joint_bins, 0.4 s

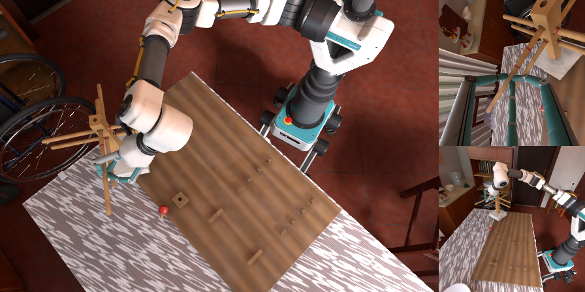R joints 129 34 -102 63 -114 92 68, 823 -354 277, 43 -51 -74, -54 50 -67, 5, tips 0 -16 199, 4 4 199, -4 4 199. Torso joints 186. Base. Camera 875 24 1083, -31 -19 -93, -53 85 0

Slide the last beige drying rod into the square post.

137 159 126 163 127 133 129 11 128 128 128 128 128 128 128 128 128 128 128 128 128
